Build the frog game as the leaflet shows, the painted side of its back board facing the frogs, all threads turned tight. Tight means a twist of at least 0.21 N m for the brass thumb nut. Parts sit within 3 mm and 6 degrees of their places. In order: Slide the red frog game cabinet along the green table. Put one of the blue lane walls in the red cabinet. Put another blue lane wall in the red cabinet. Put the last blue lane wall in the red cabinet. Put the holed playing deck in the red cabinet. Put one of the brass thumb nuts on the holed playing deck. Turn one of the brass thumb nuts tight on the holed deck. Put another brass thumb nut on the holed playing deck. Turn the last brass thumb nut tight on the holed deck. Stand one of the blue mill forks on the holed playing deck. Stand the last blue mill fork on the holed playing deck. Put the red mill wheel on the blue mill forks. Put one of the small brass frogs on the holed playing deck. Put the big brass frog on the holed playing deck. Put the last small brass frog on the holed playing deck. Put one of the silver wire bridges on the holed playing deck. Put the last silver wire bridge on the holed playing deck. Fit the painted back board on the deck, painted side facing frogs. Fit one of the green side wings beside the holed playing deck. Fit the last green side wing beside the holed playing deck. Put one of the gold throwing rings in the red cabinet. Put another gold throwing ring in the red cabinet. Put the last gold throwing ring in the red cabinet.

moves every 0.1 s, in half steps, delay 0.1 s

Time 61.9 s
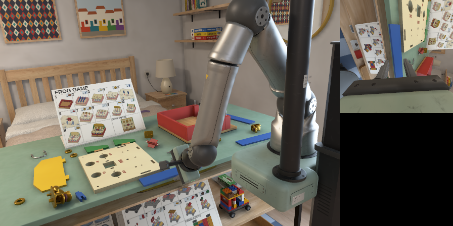C517 R497614452462556574474417550040e543497413

R505522511542500523500e445594457
R507522510542500523500e446602463
R507522508541500522500e451606469
R504520508537500520500e465598470
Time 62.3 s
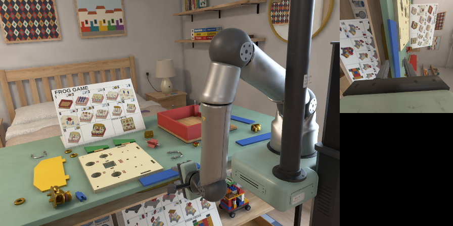C517 R498619454455522587490403520040e531519405

R501516513531500515500e475586477
R493510522520500510500e486556485
R488504531509500504500e494524495
R487500528
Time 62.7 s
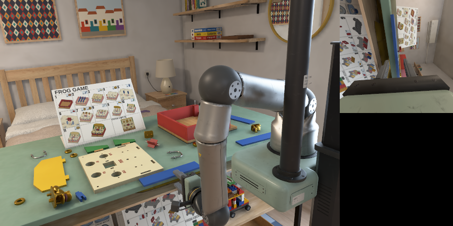C517 R497622458454500589500400500040e527532401

R489500522
R493500512
R499500504500500500460
hold
